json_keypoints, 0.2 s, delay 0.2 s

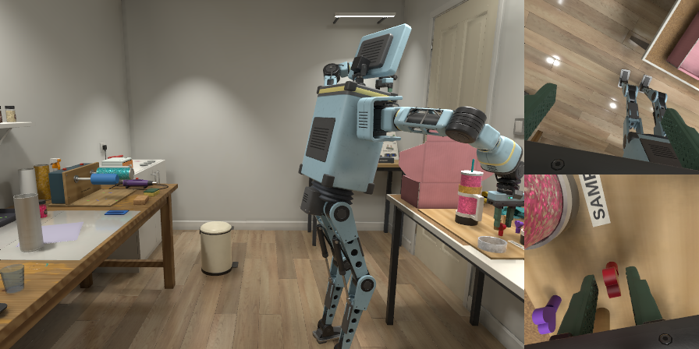R 365 -532 57, -1 0 -100, -96 26 1, 31. L 388 334 537, 0 0 -100, 0 -100 0, 110. Base. Camera -811 -1513 472, 24 95 -18, 97 -24 0
{"right": {"points": [366.0, -532.3, 176.6, 389.7, -538.6, 56.4, 340.9, -525.3, 56.8]}, "left": {"points": [388.4, 334.5, 656.7, 388.5, 269.1, 537.0, 388.5, 399.0, 536.4]}, "base": [0.0, 0.0, 0.000]}

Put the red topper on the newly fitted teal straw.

{"right": {"points": [365.9, -531.3, 164.4, 389.7, -537.7, 44.3, 341.0, -524.4, 44.6]}, "left": {"points": [388.4, 334.7, 656.6, 388.6, 269.2, 536.9, 388.5, 399.2, 536.3]}, "base": [-0.1, 0.0, 0.000]}
